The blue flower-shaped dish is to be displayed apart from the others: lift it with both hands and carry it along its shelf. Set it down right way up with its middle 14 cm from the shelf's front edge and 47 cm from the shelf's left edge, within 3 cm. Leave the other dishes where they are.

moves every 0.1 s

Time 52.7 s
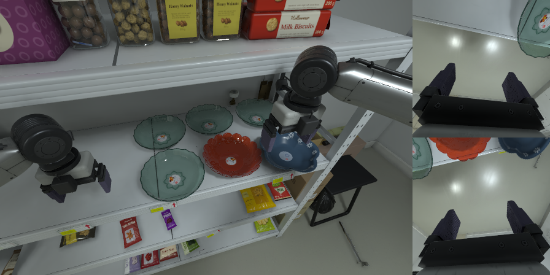C543 R551580335500600500597500526094e619548292 L427603316500600500597500526094e381567249

hold
B500496500
B500486500
B500473500
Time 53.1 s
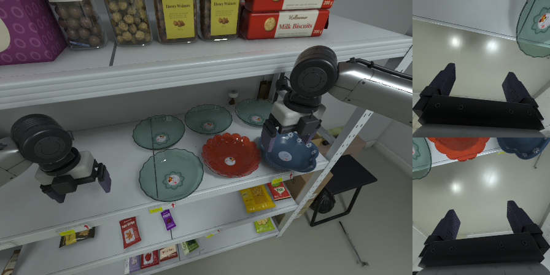C543 R550580335500600500597500526094e618548292 L426603316500600500597500526094e380567249

B500460500
B500449499
B500441499
B500436500
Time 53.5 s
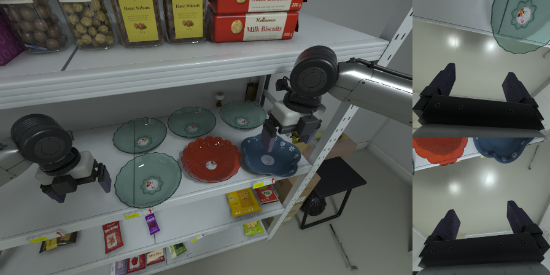C543 R551580335500600500597500526094e616548291 L426603316500600500597500526094e377567248

B500435500
B500437500
B500443499
B500451500
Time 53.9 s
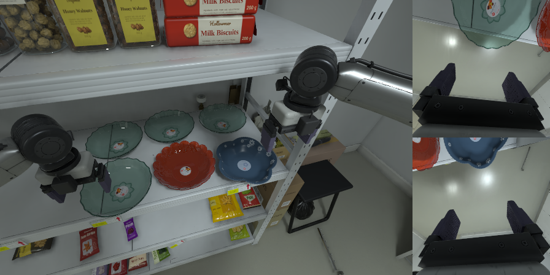C543 R551580336500600500597500526094e616548292 L427603316500600500597500526094e378567248

B500461500
B500474500
B500488500
hold
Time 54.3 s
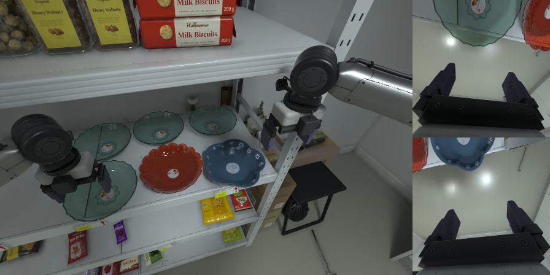C543 R551580336500600500597500526094e618548292 L427603316500600500597500526094e380567249

hold
hold
hold
hold
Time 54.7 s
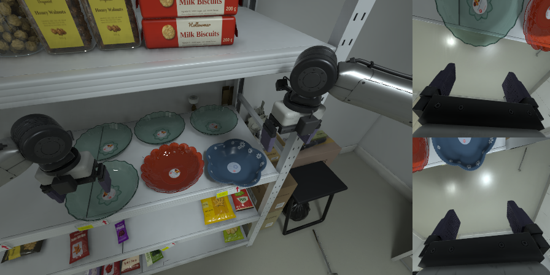C543 R551580335500600500597500526094e619548292 L427603316500600500597500526094e381567249

hold
hold
R501507502500502502460 L511504500502497498460
R502514504500505505460 L523508499503494496460
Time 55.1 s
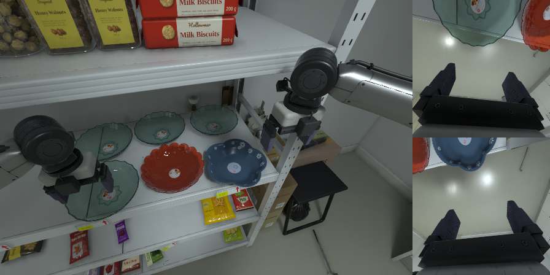C543 R551582336498600500597502524094e619548292 L430604316502600502596498528094e381568249

R504522505501507508460 L535512499505491494460
R505526506501508510500 L543514501507489492500
R506530507501510511460 L549515504508487491460
R507531508501511512460 L553515506508487491460e515514515
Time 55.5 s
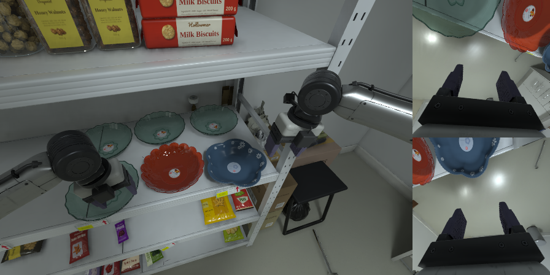C543 R553593339484599503598516511062e625555290 L448610316512599513589484543063e384573253

R508532509501511512467 L554515508508486490466e518513517
R508532509501511512500 L554515510508486490500e519514517
R508532508501511512500 L553515511508486490500e523515519
R508531508502511512500 L553514514509486490500
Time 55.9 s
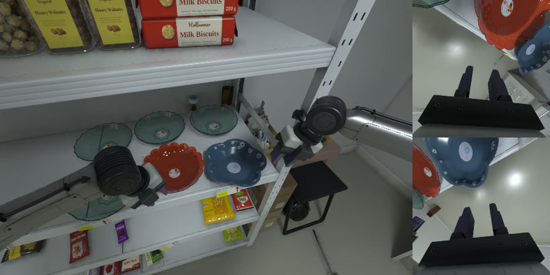C543 R556607342468594508594533496033e631563285 L471616321521594527575467557033e393579260

R508531509502511512500 L551515516509486490500
R507532509501511512500 L550516518509486490500
R507532509501511512500 L549517520508486491500
R505532509501511512500e507512492 L547519523508486491500
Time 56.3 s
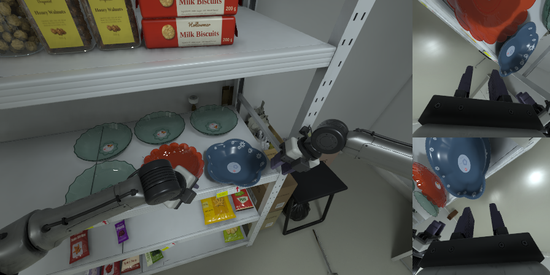C543 R559620346454587516586549482033e636570280 L492623328527586543557450565033e406588268

R502532510501511512500e504511495 L544521526509486490500
R499531511501511512500e502512497 L540523528509486490500
R496528509501509511500 L532524527508487492500
R494522508502508509500 L523523524507489494500
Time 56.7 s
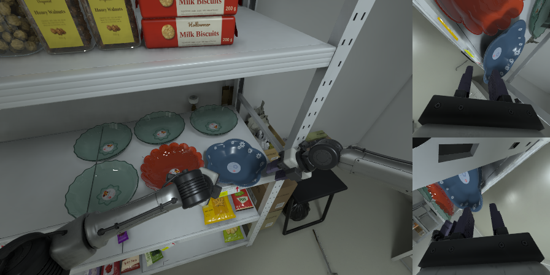C543 R558633350443578524573562471033e637575279 L508632339528577557536436568033e422598273

R493516506501506507500 L513519519505492495500e519515501
R493510504500504504500 L506513513503495497500
R495504502500502502500 L501506507
L500502503501499500500
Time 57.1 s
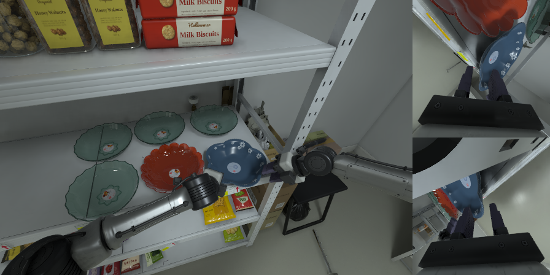C543 R556636352440575528568566468033e636578280 L511637344527574562530432568033e428603273

hold
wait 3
L499500500
hold
L499500500
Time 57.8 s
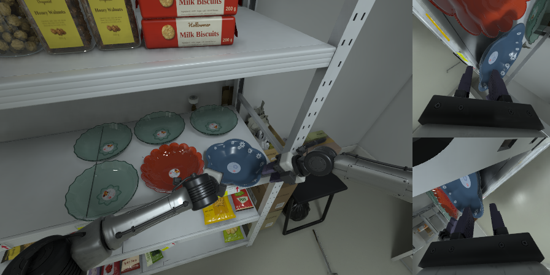C543 R556636352440575528568566468033e636578280 L510637344527574562529432567033e428603273

hold
hold
hold
R494508502 L505507505
R488516504 L509515511
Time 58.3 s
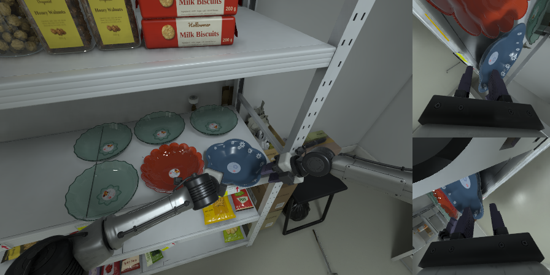C543 R555639352440575528568566468033e635578281 L511638345527574562529432567033e429603273

R484522506 L511521516
R483522507501500500500 L510522518500500499500
R484520506 L508519516
R487514505500500500467 L506515512500501500467
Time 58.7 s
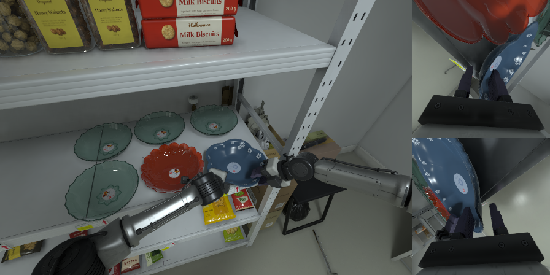C543 R548647355440575528568566468033e629583286 L515647352527573562529432568033e437607273

R493509504500500500500 L503509508e509499502
R496505502 L502505504e505498502
R499502501
hold
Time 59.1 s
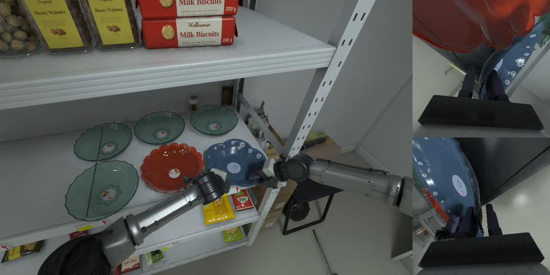C543 R546649356440575528568566468017e627584288 L516649354528573562530432567021e440607274

L500500500
hold
hold
hold
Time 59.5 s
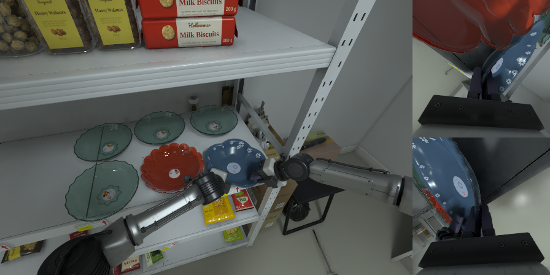C543 R546648356440575528568566468007e627584288 L516649353528573562531432566007e440607274

hold
R500496498 L500494500
R500488498 L499486500
R500476499e505486498 L499474502
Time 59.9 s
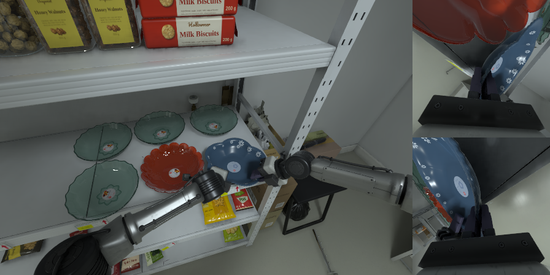C543 R546645356440575528568566468007e627583288 L516645353528574561532432566006e439606274

R499468500e505484498 L498465503
R495460501e504481499 L494458504
R489460500 L487457503e486478505
R477469501 L476466504e479482501
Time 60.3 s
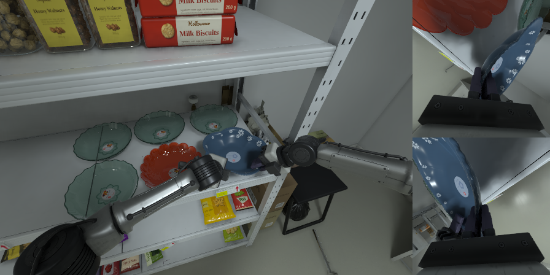C543 R543629356440575528568566468007e628576288 L513629353528574561532432566006e435598276

R468482502 L467479504e475489497
R469493501 L468491504e476495495
R477498500 L476496503
R489500500 L487498502
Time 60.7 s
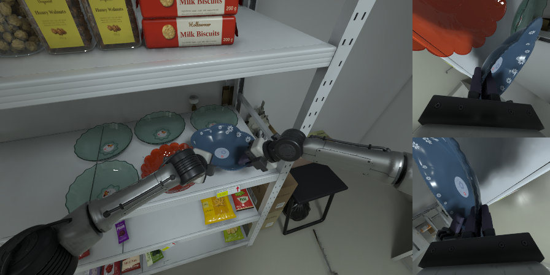C543 R532626357440575528568566468007e622573293 L502626354528574561532433567006e426595275

hold
R500501499
hold
B500501500
B500504500
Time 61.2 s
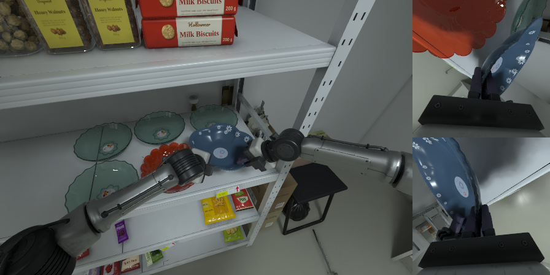C543 R532626357440575528568566468007e621573294 L501626354528574561532432567006e425595275

B500510500
B500518500
B500525500
B500532500
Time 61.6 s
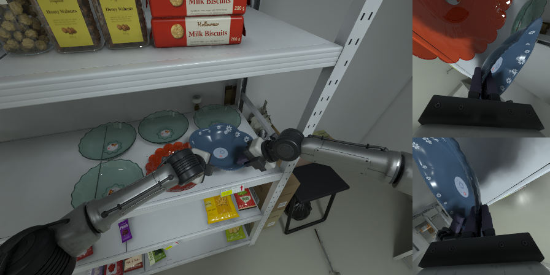C543 R532626357440575528568566468007e621573294 L502626354528574561531432567006e425595274

B500539500
B500546500
B500551500
B500556500
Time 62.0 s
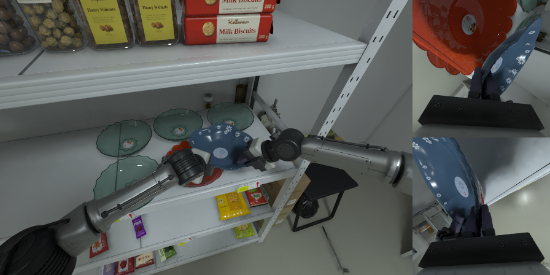C543 R532626357440575528568566468007e621573294 L502626354528574561531432567006e425595275

B500561500
B500565500
B500568500
B500571500
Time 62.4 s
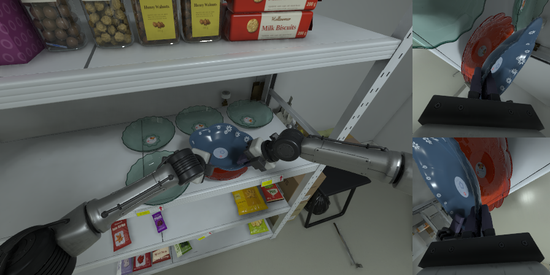C543 R532626357440575528568566468007e621573294 L501626354528574561532433567006e425595275

B500573500
B500574500
B499575500
B499575500
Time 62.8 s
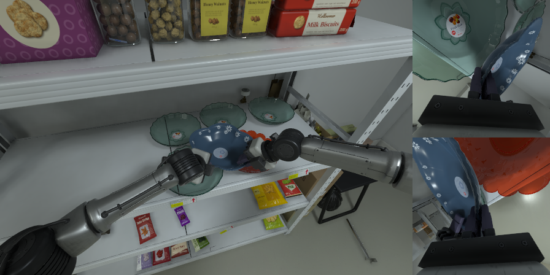C543 R532625357440575528568566468007e621573294 L501626355528574561531432567006e425595274

B500573500
B501571500
B500569500
B499566500
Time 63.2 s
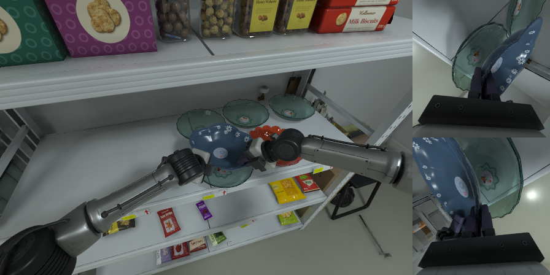C543 R532625357440575528568566468007e621573294 L501626355528574561532432567006e425595274

B500562500
B500557500
B500551500
B500546500
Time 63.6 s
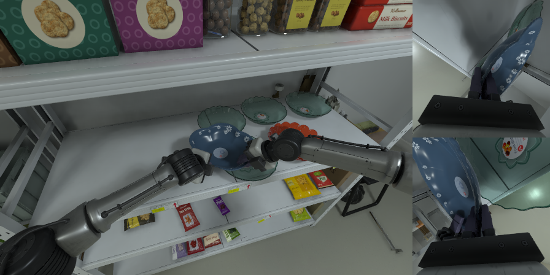C543 R532626357440575528568566468007e621573294 L501626354528574561532432567006e425595275

B500540500
B500533500
B500526500
B500519500
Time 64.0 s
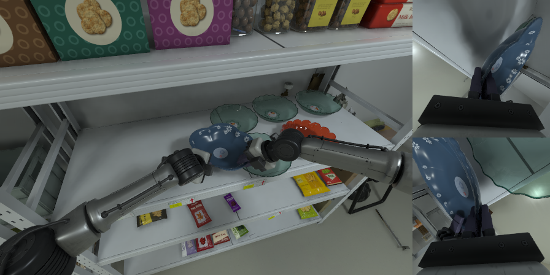C543 R532626357440575528568566468007e622573294 L501626354528574561532433567006e425595275

B500511500
hold
hold
hold
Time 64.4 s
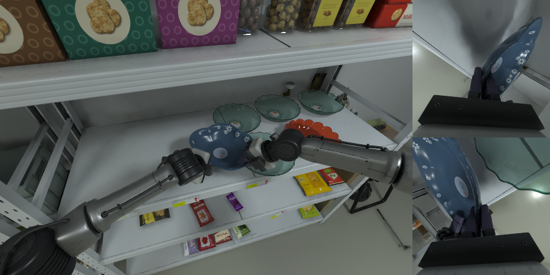C543 R532626357440575528568566468007e621573294 L501626354528574561531432567006e425595275

hold
hold
R489500501500500500500 L489500501500500500500
R477500502 L477500502
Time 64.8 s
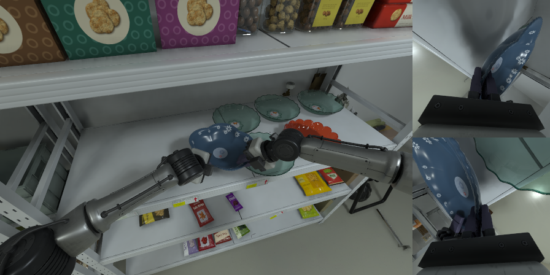C543 R530626357440575528568566468007e620573295 L500626355528574561532433567006e424595274

R464500503 L464500503
R456502503 L456501503e470499488
R451505503 L451505503e468499486
R449510503 L449509504e469501484
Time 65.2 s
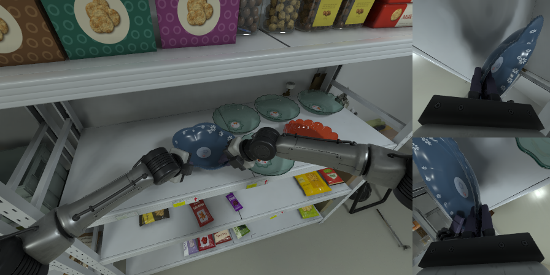C543 R513626359441575528568566468007e607573302 L483627356528574561533433566006e412594270

R453520503 L453520504
R461531502e464514512 L461530503
R475536500e472517508 L475536502
R488535500 L487534501
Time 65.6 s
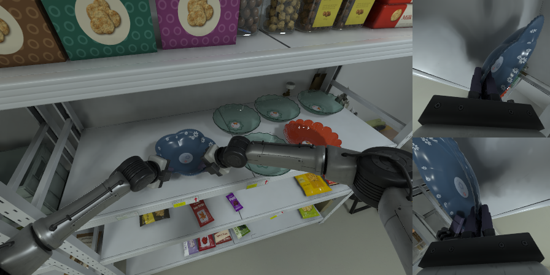C543 R497638360440575528568566468007e592579308 L467638357529574561533433566006e405599263

R496528500 L496528501
R499520500 L499520501
R500513499 L499513501
R500508499 L499508501
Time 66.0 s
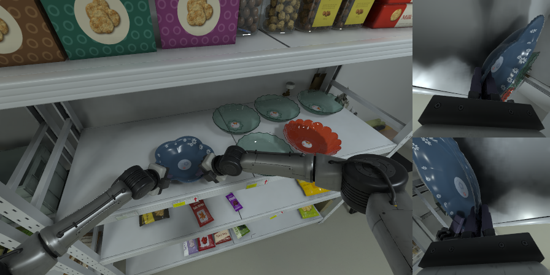C543 R496647360440575528568566468007e589584308 L465648357529574561533433566005e405604262

R500504500
R500502500 L500502501
L500501501
hold
R500500499500500500523 L500501500499499499525
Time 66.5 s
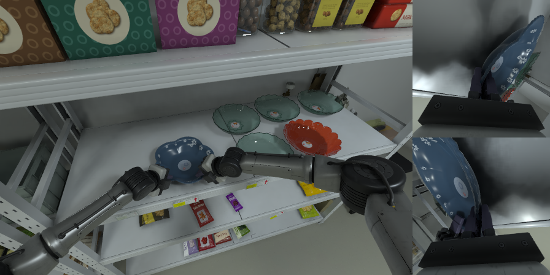C543 R496648360440575529568566468007e589585308 L465649357528574561533432566006e406605262

R501500499
L500500500
R502500499
R501498499 L499499499
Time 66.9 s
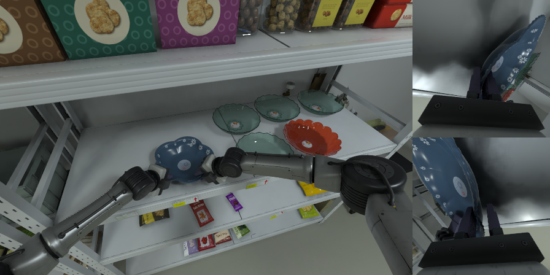C543 R496648360440575528568566468028e589585308 L465648357528574561532433567013e406605262

R502496499 L499497497
R504494498 L498494495
R511487495 L495487489
R518478492e522484495 L492478482e479489490
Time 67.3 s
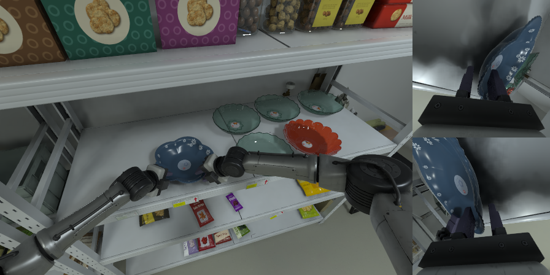C543 R498645359440575529568566468030e593583307 L464646355528574561532433567031e403604261

R526467488e532478492 L488468474e471484485
R531462486e537477488 L486462469e468482482
R530463486e535479486 L486464469500500500500e471483482
R525470488 L489470474
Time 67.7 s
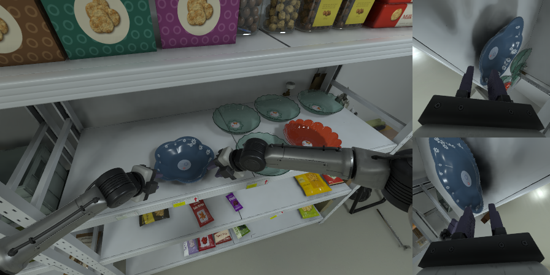C543 R510630353440575529568566468030e607574303 L459631343528574561532432567031e391597254

R514482493 L494482485
L498493495
hold
hold
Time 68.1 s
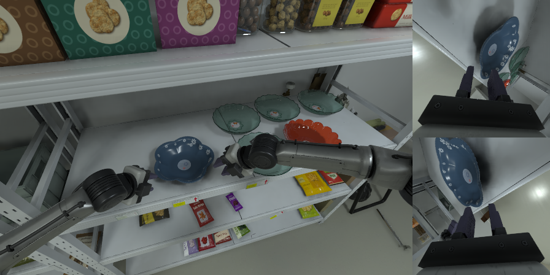C543 R513626352440575529568566468030e611572300 L457627339528574561531433567031e387595251

R500500500
hold
L501500500
R501500501
L501500500
